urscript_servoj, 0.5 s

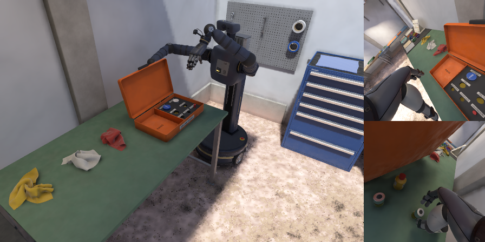R joints 97 62 -101 86 96 -48 3, 620 -338 865, -3 7 -100, 93 36 0, 38, tips 15 20 125, 24 73 125, 6 74 126, -10 40 66, -22 39 60. L joints 123 24 -79 68 83 -98 44, 598 129 1217, 0 0 -100, -100 0 0, 96, tips 15 12 123, 21 -106 124, 4 -106 125, -13 -107 122, -28 -104 102. Torso joints 567. Base. Camera 1666 1096 1803, -57 -58 -58, -71 70 1
servoj([1.6930, 1.0810, -1.7701, 1.4987, 1.6797, -0.8370, 0.0471]) # right
rq_move(153) # right
set_thumb([0.015, 0.020, 0.125]) # right
set_index([0.024, 0.073, 0.125]) # right
set_middle([0.006, 0.074, 0.126]) # right
set_ring([-0.010, 0.040, 0.066]) # right
set_little([-0.022, 0.039, 0.060]) # right
servoj([2.1479, 0.4188, -1.3746, 1.1931, 1.4498, -1.7045, 0.7613]) # left
rq_move(0) # left
set_thumb([0.015, 0.012, 0.123]) # left
set_index([0.021, -0.106, 0.124]) # left
set_middle([0.004, -0.106, 0.125]) # left
set_ring([-0.013, -0.107, 0.122]) # left
set_little([-0.028, -0.104, 0.102]) # left
set_torso([0.567])
set_base([0.000, 0.000, 0.0000])

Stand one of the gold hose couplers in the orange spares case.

servoj([1.6568, 1.0787, -1.7737, 1.4963, 1.6637, -0.7993, 0.0486]) # right
set_index([0.024, 0.074, 0.125]) # right
set_little([-0.021, 0.039, 0.060]) # right
set_base([0.000, 0.000, -0.0005])
